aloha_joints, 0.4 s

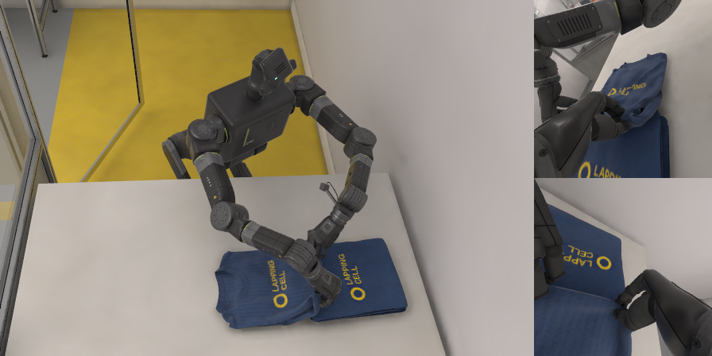R joints 90 19 -38 45 60 -81 -24, 732 -205 895, -2 -3 -100, 79 61 -3, 3, tips 16 29 124, 22 47 125, 7 47 125, -13 47 122, -28 49 109. L joints 99 4 -75 59 102 -67 -34, 586 -117 896, 0 -6 -100, -9 99 -6, 1, tips 13 -47 124, 21 -64 125, 4 -63 125, -13 -57 122, -28 -59 109. Torso joints 166. Base. Camera 1252 -972 2465, -48 44 -76, 60 79 8
[1.731, 0.069, -1.312, 1.023, 1.785, -1.173, -0.591, 0.01, 0.013, -0.047, 0.124, 0.021, -0.064, 0.125, 0.004, -0.063, 0.125, -0.013, -0.057, 0.122, -0.028, -0.059, 0.109, 1.571, 0.333, -0.668, 0.792, 1.044, -1.411, -0.418, 0.03, 0.016, 0.029, 0.124, 0.022, 0.047, 0.125, 0.007, 0.047, 0.125, -0.013, 0.047, 0.122, -0.028, 0.049, 0.109, 0.166, 0.000, 0.000, 0.000]

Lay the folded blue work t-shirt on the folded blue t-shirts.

[1.729, 0.062, -1.312, 1.002, 1.787, -1.177, -0.605, 0.00, 0.019, -0.079, 0.107, 0.020, -0.045, 0.119, 0.004, -0.052, 0.121, -0.013, -0.058, 0.122, -0.028, -0.060, 0.109, 1.575, 0.324, -0.669, 0.765, 1.045, -1.402, -0.431, 0.00, 0.019, 0.065, 0.109, 0.018, 0.029, 0.115, 0.005, 0.038, 0.120, -0.013, 0.047, 0.122, -0.027, 0.049, 0.109, 0.166, -0.002, 0.000, -0.002]
